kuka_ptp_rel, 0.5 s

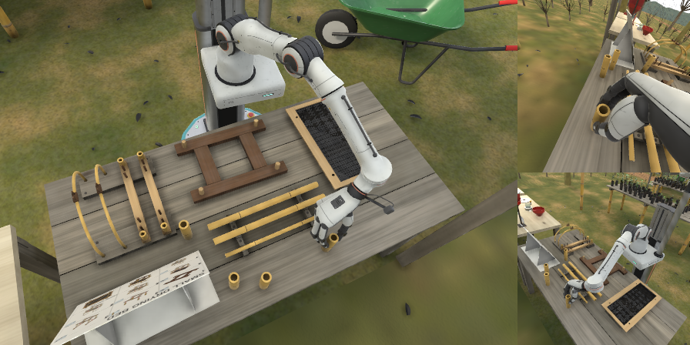R joints -22 62 59 -68 79 118, 820 132 94, 34 0 -94, 0 -100 0, 29, tips 21 38 177, 33 89 178, 9 88 178, -14 57 94, -31 56 85. Torso joints 504. Base. Camera 1066 -278 1189, -45 20 -87, 30 95 6

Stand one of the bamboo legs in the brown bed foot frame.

PTP_REL {A1 -0.22, A2 -5.91, A3 5.89, A4 -0.01, A5 0.17, A6 0.09}
GRIP(9.5)
SET_thumb({thumb_x 1.7, thumb_y 19.3, thumb_z -5.1})
SET_index({index_x -0.6, index_y -11.6, index_z -3.1})
SET_middle({middle_x 0.1, middle_y -4.6, middle_z -3.7})
SET_ring({ring_x 0.9, ring_y 0.2, ring_z -6.4})
SET_little({little_x 0.9, little_y 1.4, little_z -4.8})
